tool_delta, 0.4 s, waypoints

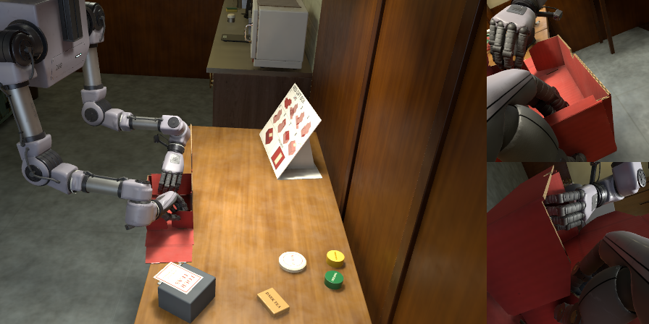R -174 929 1282, 57 76 32, -7 -35 93, 0, tips 15 39 123, 21 50 125, 5 53 124, -12 56 121, -28 49 109. L -257 952 1490, -25 96 -15, -11 12 99, 34, tips 16 -27 123, 23 -74 125, 5 -77 124, -14 -78 121, -34 -75 109. Base. Camera 1763, 2 49 87, 100 -5 0

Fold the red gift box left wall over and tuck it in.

R502499501500501500500t505523490i498480489m500492496r500499500l500500500 L501503499495508498481t503468488i498522495m500513498r500508499l500505500 B500500500
